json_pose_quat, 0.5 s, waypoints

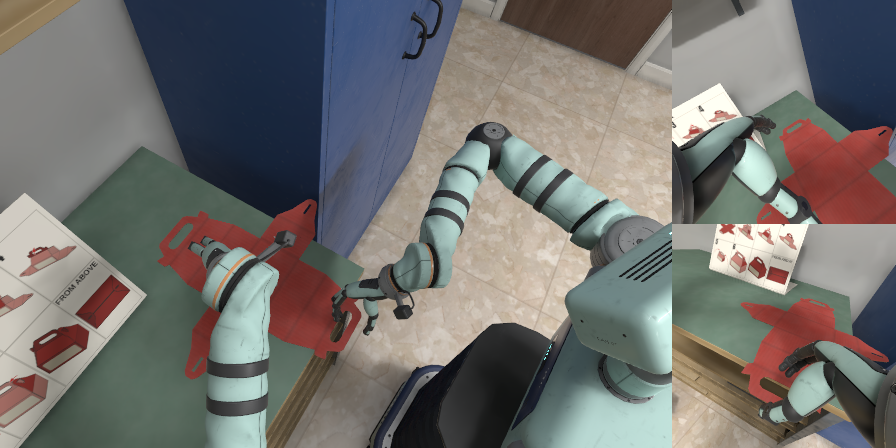R 415 73 60, -19 49 -85, 98 10 -16, 49, tips 13 8 105, 18 69 106, 4 70 105. L 597 154 232, -6 -35 -94, -99 -8 9, 81, tips 13 27 93, 18 -107 93, 3 -108 93. Base. Camera 328 330 901, 25 -43 -87, -81 -58 6
{"right": {"position": [0.415, 0.073, 0.060], "rotation": [0.243, -0.659, -0.701, -0.118], "gripper": 0.049, "thumb": [0.013, 0.008, 0.105], "index": [0.018, 0.069, 0.106], "middle": [0.004, 0.070, 0.105]}, "left": {"position": [0.597, 0.154, 0.232], "rotation": [0.151, 0.729, -0.660, 0.098], "gripper": 0.081, "thumb": [0.013, 0.027, 0.093], "index": [0.018, -0.107, 0.093], "middle": [0.003, -0.108, 0.093]}, "base": [0.000, 0.000, 0.000]}

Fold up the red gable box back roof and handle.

{"right": {"position": [0.415, 0.073, 0.039], "rotation": [0.243, -0.660, -0.700, -0.118], "gripper": 0.037, "thumb": [0.013, 0.015, 0.104], "index": [0.018, 0.064, 0.106], "middle": [0.004, 0.066, 0.105]}, "left": {"position": [0.622, 0.167, 0.198], "rotation": [0.263, 0.728, -0.608, 0.176], "thumb": [0.013, 0.024, 0.095], "index": [0.018, -0.101, 0.097], "middle": [0.003, -0.102, 0.098]}}
